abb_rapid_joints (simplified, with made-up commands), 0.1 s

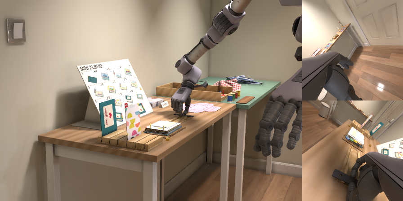R joints -24 53 37 137 -55 -117, 104 -645 9, 1 0 -100, 91 42 0, 5, tips 16 31 108, 22 58 109, 5 44 70, -11 40 62, -27 38 56. L joints 22 23 85 23 -71 -2, 593 425 239, 0 0 -100, -100 0 0, 96, tips 15 12 123, 26 -105 124, 5 -106 125, -16 -106 122, -40 -102 103. Torso joints 770. Base. Camera 1124 891 439, -47 -86 -19, -88 48 1
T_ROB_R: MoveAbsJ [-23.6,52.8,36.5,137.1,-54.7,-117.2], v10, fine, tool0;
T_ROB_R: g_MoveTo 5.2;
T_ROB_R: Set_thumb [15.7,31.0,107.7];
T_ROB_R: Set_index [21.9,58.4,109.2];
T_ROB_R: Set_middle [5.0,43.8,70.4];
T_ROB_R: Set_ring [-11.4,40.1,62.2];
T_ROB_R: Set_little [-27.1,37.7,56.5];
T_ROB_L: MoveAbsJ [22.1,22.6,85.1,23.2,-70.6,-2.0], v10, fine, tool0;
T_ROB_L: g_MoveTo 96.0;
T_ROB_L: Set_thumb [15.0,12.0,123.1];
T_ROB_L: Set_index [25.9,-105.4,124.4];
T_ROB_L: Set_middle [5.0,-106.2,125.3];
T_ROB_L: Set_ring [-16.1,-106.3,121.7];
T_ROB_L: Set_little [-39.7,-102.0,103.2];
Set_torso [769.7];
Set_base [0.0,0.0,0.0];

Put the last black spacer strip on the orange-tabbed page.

T_ROB_R: MoveAbsJ [-23.6,52.7,36.5,137.0,-54.7,-117.3], v10, fine, tool0;
T_ROB_R: g_MoveTo 0.0;
T_ROB_R: Set_thumb [16.5,35.1,106.3];
T_ROB_R: Set_index [22.0,54.8,108.0];
T_ROB_R: Set_middle [5.0,43.8,67.4];
T_ROB_R: Set_ring [-11.4,40.1,59.2];
T_ROB_R: Set_little [-27.1,37.7,55.3];
Set_base [0.0,-0.3,0.0];
